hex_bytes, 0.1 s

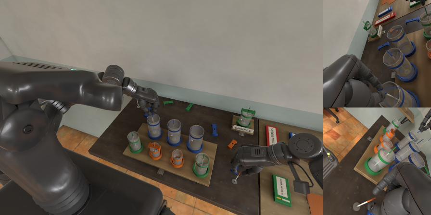R 247 568 266, -6 100 3, -92 -7 39, 6, tips 15 32 124, 15 62 126, 7 44 74, -10 40 66, -21 39 59. L -69 488 501, 9 100 2, -99 9 -12, 0, tips 15 -38 124, 17 -53 126, 7 -44 73, -10 -40 65, -21 -40 59. Base. Camera 652, -4 68 74, 100 6 0

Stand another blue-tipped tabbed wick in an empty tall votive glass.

800800800800800800F0B8008008008008008008008008008008008008008008007FC7FF810800800800FFF800800800800800800800800800800800800800800800800800800
